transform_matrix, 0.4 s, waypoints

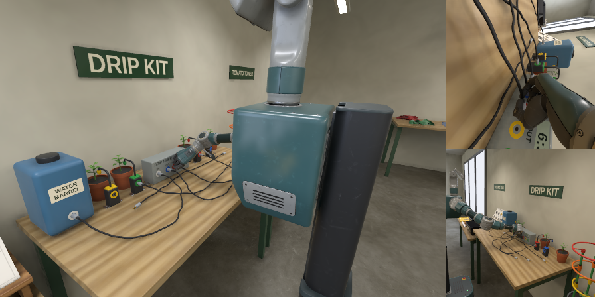R 671 -330 44, 67 5 -74, -8 100 -1, 0, tips 21 38 104, 19 57 106, 7 44 66, -10 42 59, -22 41 53. Base. Camera -75 457 513, 48 -82 -31, -86 -51 2
matrix: -0.741 -0.083 0.666 0.671 -0.067 0.997 0.049 -0.330 -0.668 -0.008 -0.744 0.044; gripper: 0.000; thumb: 0.021 0.038 0.104; index: 0.019 0.057 0.106; middle: 0.007 0.044 0.066; ring: -0.010 0.042 0.059; little: -0.022 0.041 0.053
base: 0.000 0.000 0.000

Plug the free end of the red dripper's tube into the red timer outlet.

matrix: -0.740 -0.077 0.668 0.684 0.010 0.992 0.126 -0.329 -0.672 0.100 -0.733 0.049; thumb: 0.018 0.043 0.103; index: 0.019 0.051 0.105; middle: 0.007 0.045 0.064; ring: -0.010 0.043 0.057; little: -0.022 0.042 0.051
